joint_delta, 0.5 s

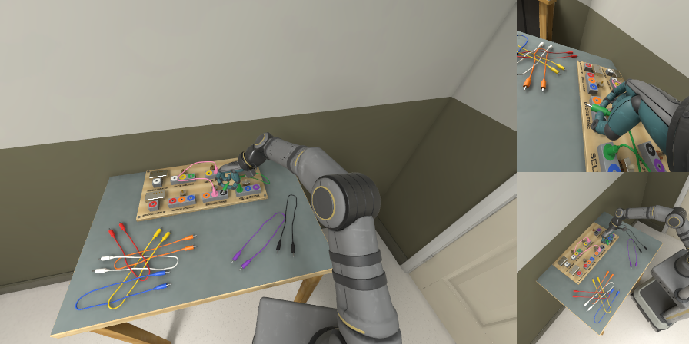R joints -14 44 19 73 37 55 -62, 466 349 101, -32 16 -94, 26 96 7, 2, tips 15 28 90, 15 48 92, 5 37 53. Torso joints 540. Base. Camera 20 171 654, 69 10 -71, 15 -99 0

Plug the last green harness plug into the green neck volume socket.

R311539437364320276443498t502511496i502490494m500500500 B500500500
